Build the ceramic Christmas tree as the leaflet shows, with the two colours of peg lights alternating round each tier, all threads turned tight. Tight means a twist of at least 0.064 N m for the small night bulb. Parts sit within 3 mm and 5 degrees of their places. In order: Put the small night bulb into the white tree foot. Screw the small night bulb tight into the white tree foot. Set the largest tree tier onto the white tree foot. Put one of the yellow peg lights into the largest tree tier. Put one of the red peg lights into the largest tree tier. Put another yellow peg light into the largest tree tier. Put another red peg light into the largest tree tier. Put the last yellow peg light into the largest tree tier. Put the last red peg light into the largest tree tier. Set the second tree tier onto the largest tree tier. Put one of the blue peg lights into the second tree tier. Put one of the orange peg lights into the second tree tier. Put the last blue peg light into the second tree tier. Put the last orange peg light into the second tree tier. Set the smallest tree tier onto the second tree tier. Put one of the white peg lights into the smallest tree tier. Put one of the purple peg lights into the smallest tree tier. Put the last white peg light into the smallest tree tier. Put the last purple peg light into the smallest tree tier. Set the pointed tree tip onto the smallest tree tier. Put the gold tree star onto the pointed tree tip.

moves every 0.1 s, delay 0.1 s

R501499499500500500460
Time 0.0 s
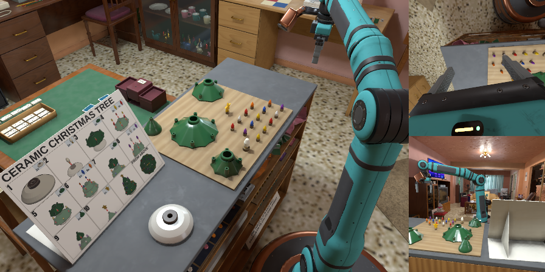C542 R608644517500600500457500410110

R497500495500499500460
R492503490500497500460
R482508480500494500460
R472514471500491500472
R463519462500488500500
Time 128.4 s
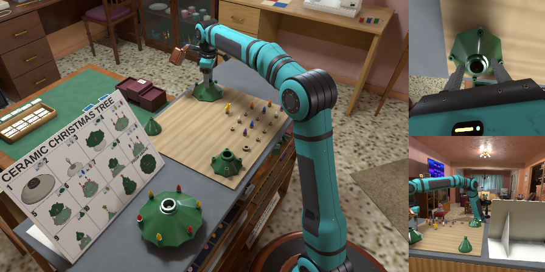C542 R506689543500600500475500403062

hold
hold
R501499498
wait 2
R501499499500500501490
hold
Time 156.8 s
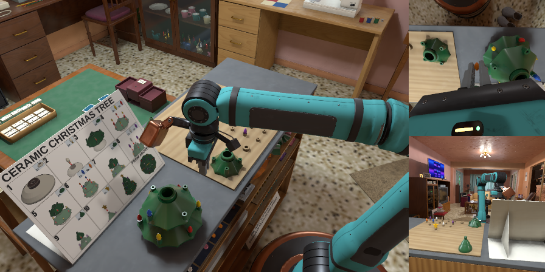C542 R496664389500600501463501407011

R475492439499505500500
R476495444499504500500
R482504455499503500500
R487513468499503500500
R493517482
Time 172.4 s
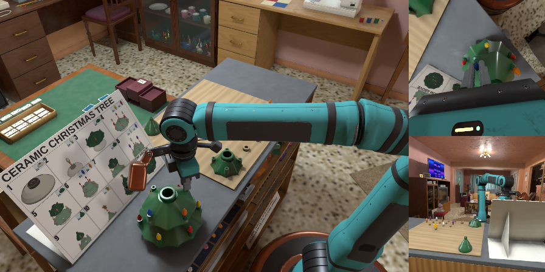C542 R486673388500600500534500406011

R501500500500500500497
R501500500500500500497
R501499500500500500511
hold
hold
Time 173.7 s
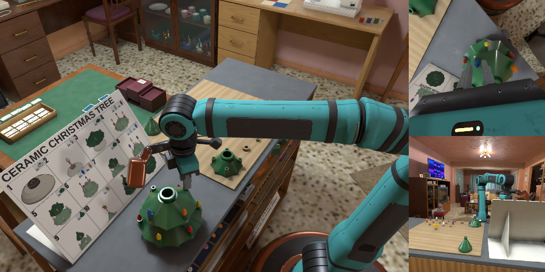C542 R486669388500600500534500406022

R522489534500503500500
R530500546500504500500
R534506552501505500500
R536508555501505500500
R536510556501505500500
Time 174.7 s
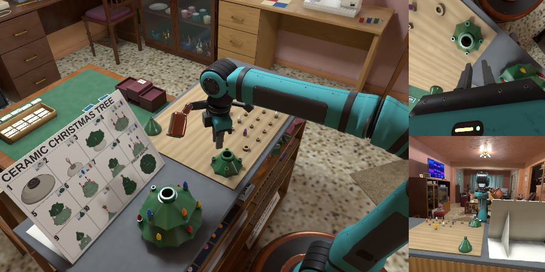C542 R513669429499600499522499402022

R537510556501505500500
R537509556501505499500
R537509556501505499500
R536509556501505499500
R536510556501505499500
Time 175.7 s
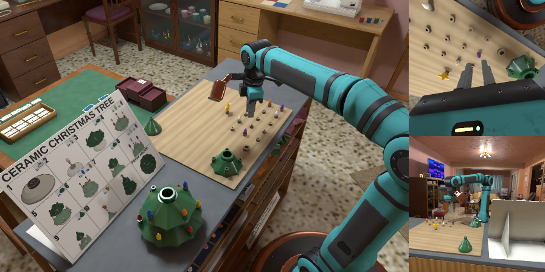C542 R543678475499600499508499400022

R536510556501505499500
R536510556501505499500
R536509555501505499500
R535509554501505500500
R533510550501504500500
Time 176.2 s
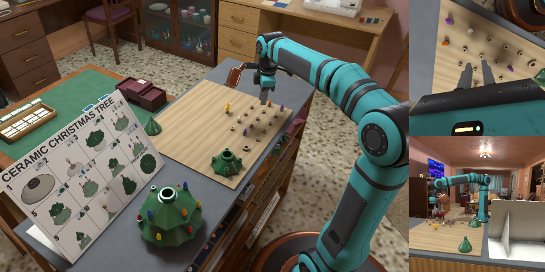C542 R561682501500600499499499400022

R527514541501503499500
R520518529501502499500
R511517516
R505514507
R502508501
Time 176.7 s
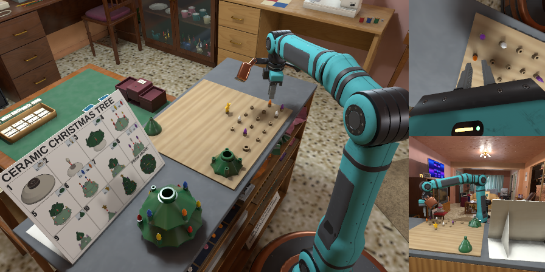C542 R570689515500600499496499400022

hold
hold
hold
R500503499
R500507499500501500500
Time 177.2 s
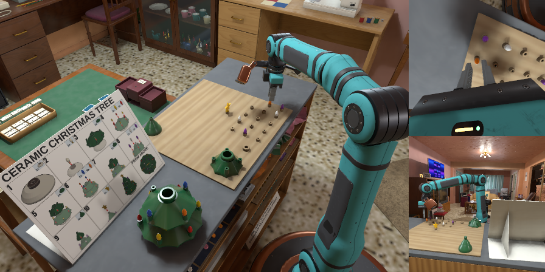C542 R571691516500600500496500400022

R500513499
R500515499
R500513499
R500509499
R501505499
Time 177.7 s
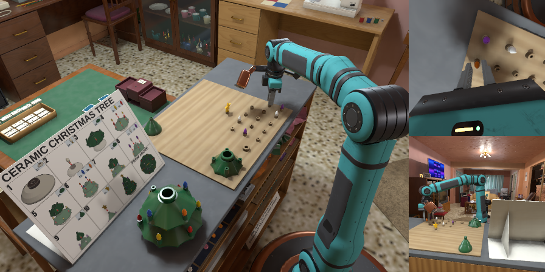C542 R571697516500600500495500400022

hold
hold
R500498499500500500487
hold
hold
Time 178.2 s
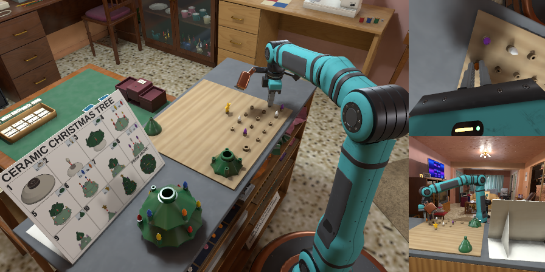C542 R571698516500600500495500400011

R501499499500500500497
R501499499501500500497
R500499499501500500497
R500498499500500500497
R500498499500500500497
R501499499500500500497
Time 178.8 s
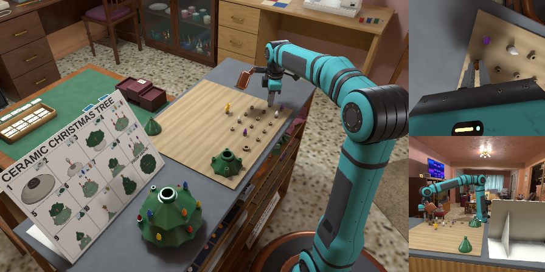C542 R571698516500600500495500400011

hold
hold
R500491499
R499482498
R496467494
R492456488
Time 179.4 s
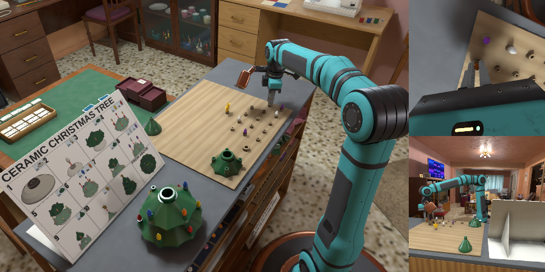C542 R570695516500600500495500400011

R482455475500502500500
R472463463500503500500
R464476453500504500500
R461484449500504500500
R460489447500505501500
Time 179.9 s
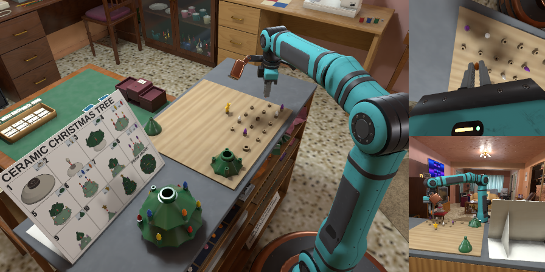C542 R560680503501600500491500400011

R459491447500505501500
R459491447500505501500
R458491447499504501500
R459491446499504501500
R459491446499504501500
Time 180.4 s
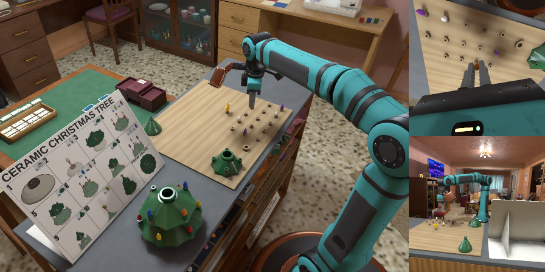C542 R541676481500600500484500401011

R459492446500505500500
R458491447500505501500
R458491447500505501500
R458491447499504501500
R459491446499504501500
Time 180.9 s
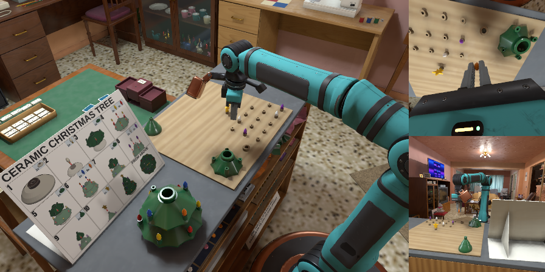C542 R522672458500600501477501403011

R458492447499504501500
R459492447500505501500
R458492447499505501500
R459491446499505500500
R458491447499504500500
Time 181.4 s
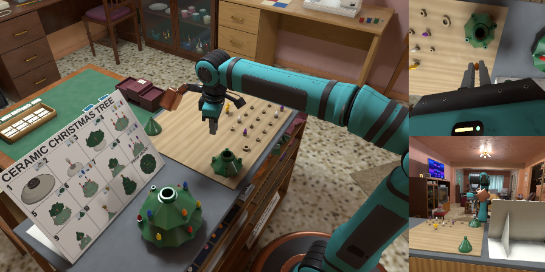C542 R504669436500600501471501404011

R458491447500504501500
R458492447499504501500
R458492447499505501500
R458491447499505501500
R458491447499505501500
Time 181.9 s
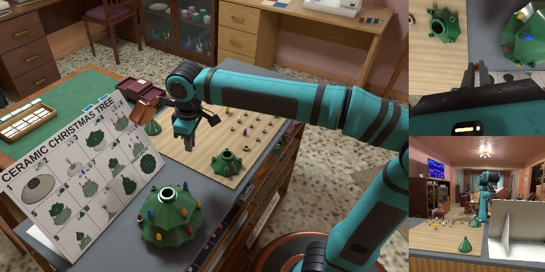C542 R487666416501600501465501406011

R459491447499504500500
R461493450499504500500
R464496454499504500500
R472505464
R480514475500502501500
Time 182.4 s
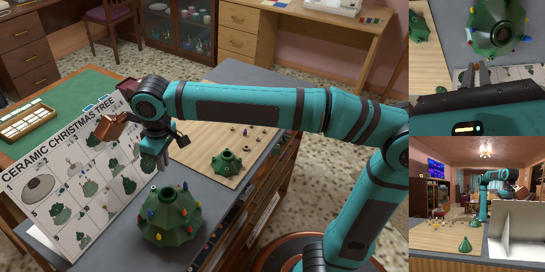C542 R469662394501600501459501409011

R490518487
R496515494
R500509498
hold
hold
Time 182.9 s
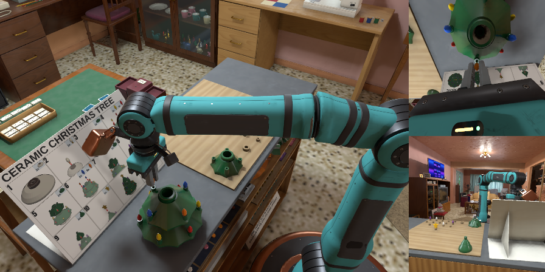C542 R463668388500600501458501409011

hold
hold
hold
R501499501
hold
R501498501
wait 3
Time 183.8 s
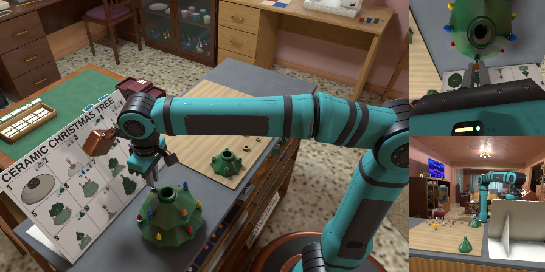C542 R463669388500600501458500409011

R501502500
R501506500
R501508500
R501508500
R501507500
R501506500
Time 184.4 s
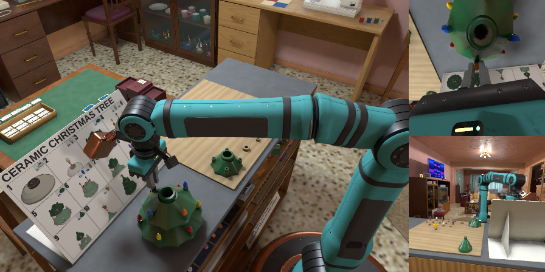C542 R463671388500600501458501409011

hold
R501501500
hold
hold
R501499500499500500511
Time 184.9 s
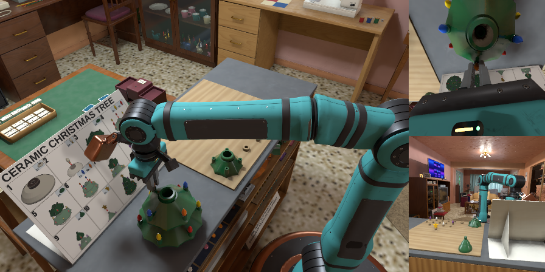C542 R463673388500600501458501409011

hold
hold
hold
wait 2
R501492500
R502484500
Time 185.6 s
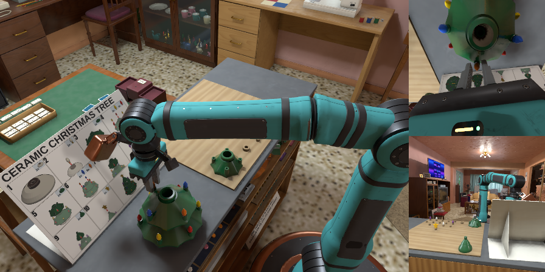C542 R463673388500600500458500409022

R504472502
R509467506
R519475515
R531489525500501500540
R541504534
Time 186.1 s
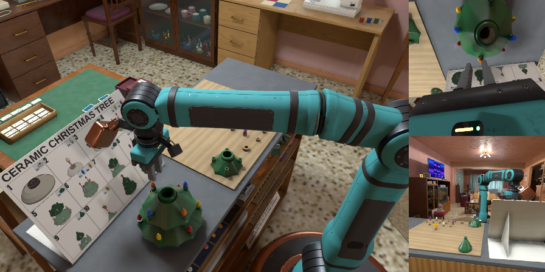C542 R467663391500600500458500409022

R547512538
R550515540501500500500
R551516541
R551517542
R551517542
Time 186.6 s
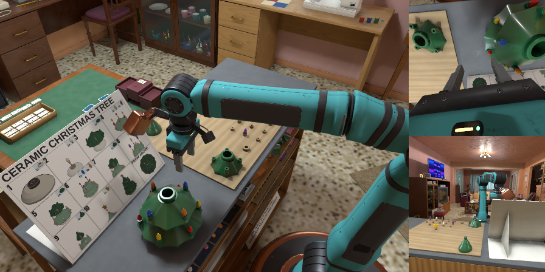C542 R488669407500600500457500410062

R551517541
R550517541
R549516540
R546517538
R538520530
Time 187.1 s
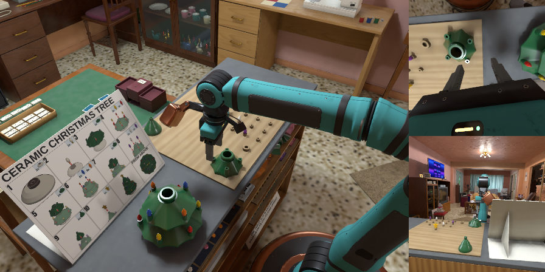C542 R511677426500600499457499410062

R527523522
R515521512
R507516506
R503509501
hold
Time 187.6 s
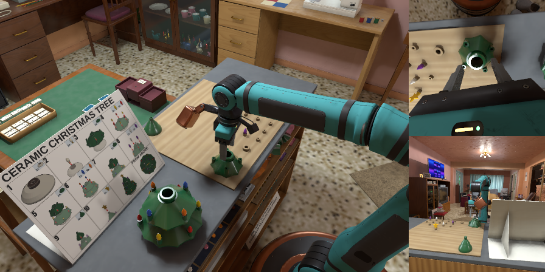C542 R519685432500600500457500410062

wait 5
R500499499
hold
hold
hold
R501504500
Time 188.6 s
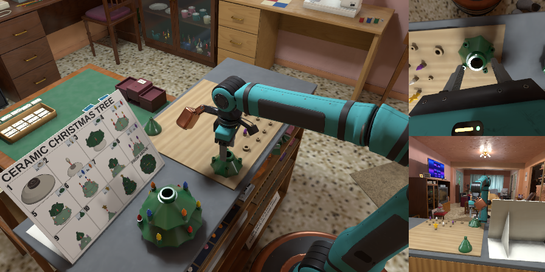C542 R518686432500600500457500410062

R501509500
R501512500
R501510499
R501506499
hold
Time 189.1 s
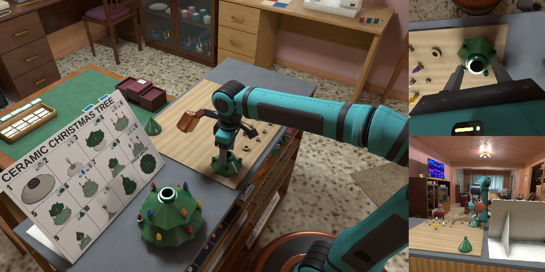C542 R519690432500600500457500410062

hold
R501499500500500500473
hold
hold
hold
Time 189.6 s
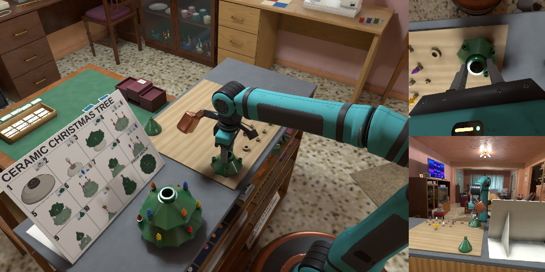C542 R519690432500600500457500410043

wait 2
R500491499500500500490
R500482498
R497465494
R492451488500499500500
R484445478
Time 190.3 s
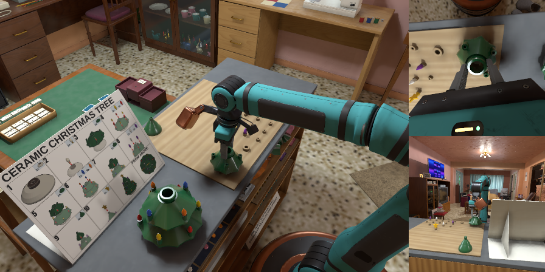C542 R517680430500600500457500410043

R477447469
R471454460499498500500
R467459455
R464463452499498501500
R463464451
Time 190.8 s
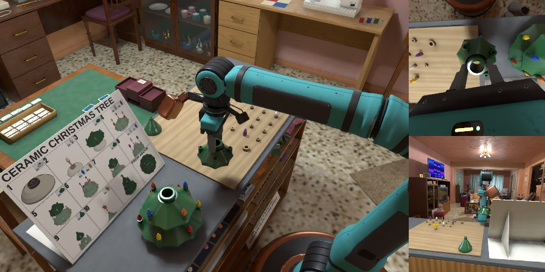C542 R506662416501600500459501409043

R463465451500498501500
R464465450
R464465450499498500500
R464465451
R464468452499498500500
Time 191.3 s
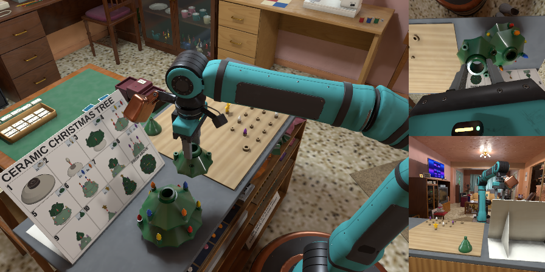C542 R488645394500600501462501408043

R465474454
R470491460
R476509468499499500500
R485525479
R493532489
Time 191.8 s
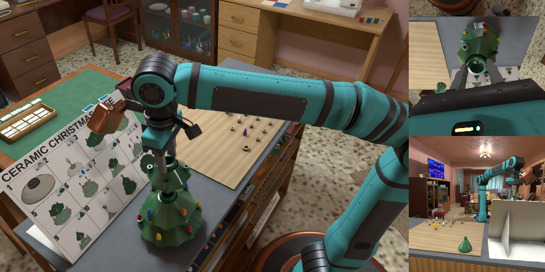C542 R475643378501600500464500407043

R499528496
R501520499500500501500
R501510500
hold
hold
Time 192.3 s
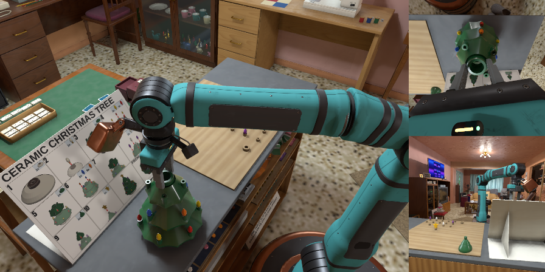C542 R474652377500600500464500407043

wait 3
R501503500
R501507500
R501510500
R501509500
R501509500
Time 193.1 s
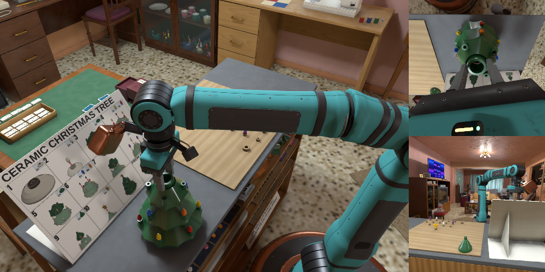C542 R474655377500600500464500407043

R501507500
R501504500
hold
hold
R501500500500500500514
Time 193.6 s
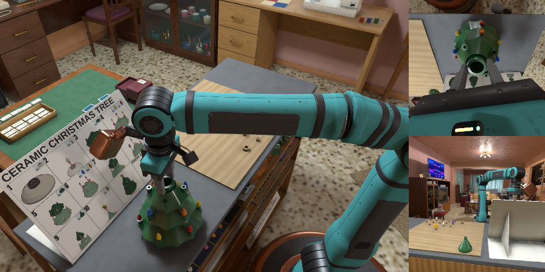C542 R474657377500600500464500407043

R501500500500500500513
hold
hold
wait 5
R501492500
R502484501
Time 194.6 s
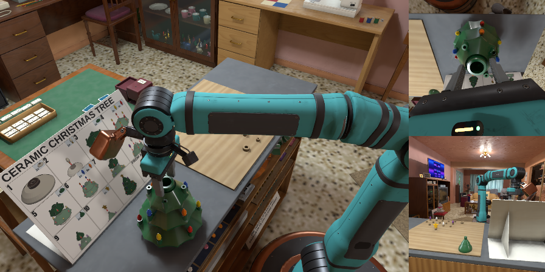C542 R474657377500600500464500407056

R504473506
R508469513500502500466
R515478527500504500500
R522493540500505500500
R527507550500506500500
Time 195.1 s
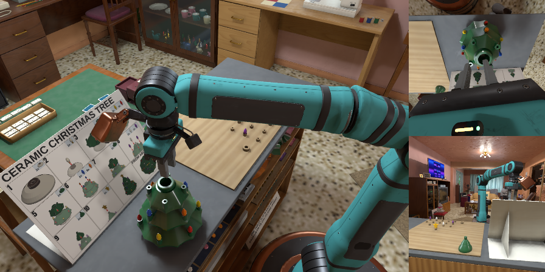C542 R477648383500600500461500408022

R530514555500507500500
R531518557500507500500
R531519557501508500500
R531520557501508500500
R531519557501507500500
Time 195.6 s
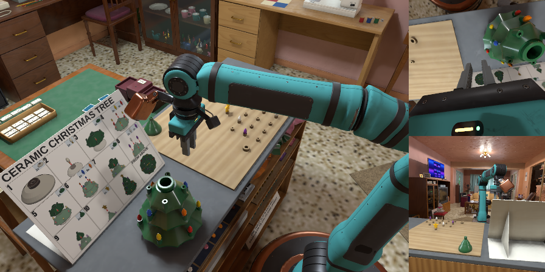C542 R490655406500600499451499413022

R531519558501507500500
R531519558501507500500
R530520558501507500500
R530520557501507499500
R530520557501507499500
